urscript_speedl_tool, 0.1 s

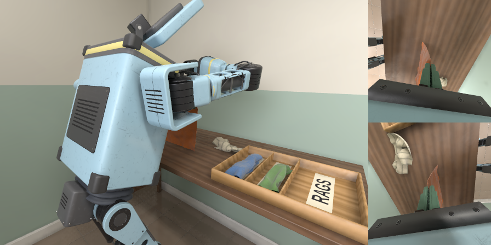R 58 131 980, 12 98 14, -64 19 -75, 3. L -116 121 1131, 12 98 15, 65 -19 74, 2. Base. Camera 1246, 0 22 97, 100 -2 0

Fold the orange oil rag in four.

speedl(in_tool([-0.007, -0.007, 0.109, -0.11, -0.02, -0.01]), a=5) # right
rq_move(252) # right
speedl(in_tool([0.011, 0.003, 0.086, 0.15, 0.02, 0.08]), a=5) # left
rq_move(255) # left
set_base([0.000, 0.000, 0.00])
